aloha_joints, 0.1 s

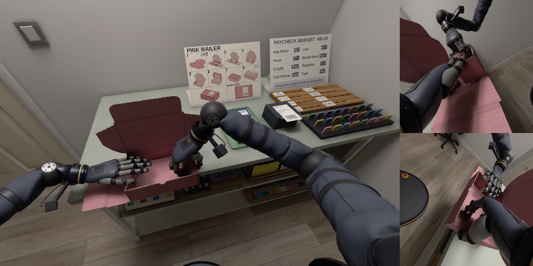R joints 54 30 -55 108 78 -86 -27, 437 -45 853, 1 -13 -99, -6 99 -13, 45, tips 15 17 124, 24 77 125, 7 77 125, -10 40 63, -22 39 58. L joints 42 60 -62 95 137 -54 -83, 451 167 800, -4 -50 -86, -11 86 -50, 29, tips 55 -104 74, 27 -143 97, 5 -154 102, -18 -145 97, -39 -121 87. Torso joints 615. Base. Head -12 45. Camera 126 -18 1330, 70 -14 -70, -20 -98 0
[0.737, 1.039, -1.078, 1.653, 2.388, -0.946, -1.456, 0.30, 0.055, -0.104, 0.074, 0.027, -0.143, 0.097, 0.005, -0.154, 0.102, -0.018, -0.145, 0.097, -0.039, -0.121, 0.087, 0.946, 0.520, -0.966, 1.893, 1.356, -1.498, -0.479, 0.47, 0.015, 0.017, 0.124, 0.024, 0.077, 0.125, 0.007, 0.077, 0.125, -0.010, 0.040, 0.063, -0.022, 0.039, 0.058, 0.615, 0.000, 0.000, 0.000, -0.201, 0.779]

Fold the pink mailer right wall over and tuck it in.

[0.727, 1.023, -1.100, 1.630, 2.352, -0.938, -1.470, 0.38, 0.056, -0.097, 0.084, 0.027, -0.143, 0.097, 0.004, -0.153, 0.102, -0.018, -0.145, 0.097, -0.039, -0.117, 0.090, 1.004, 0.464, -1.046, 1.854, 1.291, -1.585, -0.429, 0.27, 0.015, 0.023, 0.123, 0.024, 0.075, 0.125, 0.006, 0.074, 0.124, -0.010, 0.040, 0.063, -0.021, 0.039, 0.056, 0.614, 0.000, 0.000, 0.000, -0.201, 0.779]
